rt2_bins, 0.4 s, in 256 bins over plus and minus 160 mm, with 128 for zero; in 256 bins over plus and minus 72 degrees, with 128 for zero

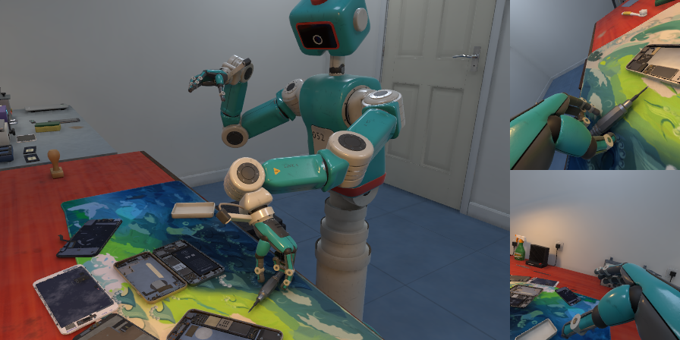R 355 -128 997, 45 66 -60, 88 -21 43, 63, tips 10 -8 81, 14 69 82, 3 70 83, -8 70 80, -19 69 68. L 464 313 766, 26 16 -95, 50 -87 0, 17, tips 10 -12 82, 10 -49 83, 4 -29 47, -7 -26 41, -14 -26 37. Camera 745 728 1108, -49 -81 -31, -85 52 -1

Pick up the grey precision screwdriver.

0 128 128 128 128 128 128 0 128 128 128 128 128 128 128 128 128 128 128 128 128 128 128 128 128 130 129 128 127 190 128 127 128 128 129 128 128 128 128 128 128 128 128 128 129
